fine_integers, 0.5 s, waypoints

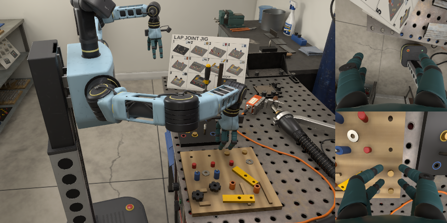R 488 -260 76, -8 1 -100, 18 98 -1, 31, tips 19 -24 131, 19 23 131, -19 23 131, -19 -23 131. L 387 418 207, 0 0 -100, 0 -100 0, 112, tips 19 66 131, 19 -66 131, -19 -66 131, -19 66 131. Base. Camera 47 -1071 777, 22 82 -53, 96 -27 -1
48783,-26016,7603,-2693,-30478,4,3050,1857,-2354,13099,1857,2317,13115,-1857,2317,13121,-1857,-2332,13097,38711,41750,20728,31401,-1,-31,11170,1855,6607,13105,1857,-6614,13101,-1857,-6614,13101,-1857,6609,13103,0,0,0

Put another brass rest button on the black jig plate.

48762,-26085,4142,-2688,-30481,-120,3024,1857,-2358,13095,1857,2326,13109,-1857,2308,13126,-1857,-2258,13041,38720,41731,20732,31407,1,-15,11170,1856,6607,13106,1857,-6614,13101,-1857,-6614,13101,-1857,6609,13103,-11,-2,0
